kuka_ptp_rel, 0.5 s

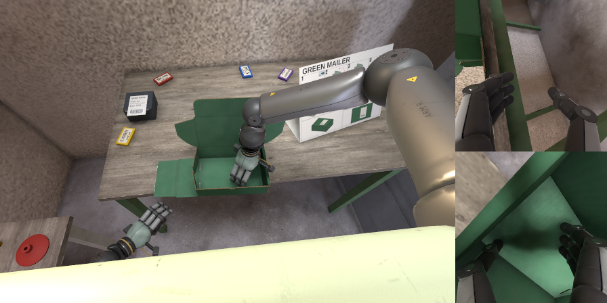R joints 83 22 -120 94 -58 -8 20, 467 -113 820, -1 0 -100, -78 63 1, 97, tips 0 -58 145, 23 56 147, 0 56 147, -23 56 147. L joints 21 56 -109 90 48 7 50, 354 213 736, 68 -58 -44, -33 30 -90, 57, tips 0 38 145, 23 -37 147, 0 -36 147, -23 -37 146. Torso joints 827. Base. Head -6 58. Camera 118 -6 1539, 52 -5 -85, -10 -100 0

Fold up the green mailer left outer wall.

R: PTP_REL {A1 -0.18, A2 -0.06, A3 -0.08, A4 -0.19, A5 0.16, A6 -0.09, A7 -0.10}
R: GRIP(97.4)
L: PTP_REL {A1 5.06, A2 5.60, A3 -0.93, A4 8.54, A5 -3.43, A6 -2.09, A7 -1.94}
L: GRIP(57.6)
SET_torso({t1 1.8})
